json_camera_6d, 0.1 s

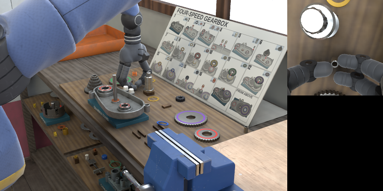R -35 -31 1508, 3 92 40, -80 26 -54, 4, tips 0 -15 159, 15 13 161, -15 9 160. Base. Camera 597, -2 -92 -40
{"arm": {"position": [-0.035, -0.031, 1.508], "rotation": [0.594, 0.307, -0.744, -0.804, 0.257, -0.536], "gripper": 0.004, "thumb": [0.000, -0.015, 0.159], "index": [0.015, 0.013, 0.161], "middle": [-0.015, 0.009, 0.160]}, "base": [0.000, 0.000, 0.000]}

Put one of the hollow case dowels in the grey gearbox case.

{"arm": {"position": [-0.035, -0.030, 1.508], "rotation": [0.594, 0.307, -0.744, -0.804, 0.257, -0.536], "gripper": 0.000, "thumb": [0.000, -0.013, 0.157], "index": [0.015, 0.009, 0.159], "middle": [-0.015, 0.010, 0.159]}, "base": [0.000, 0.000, 0.000]}
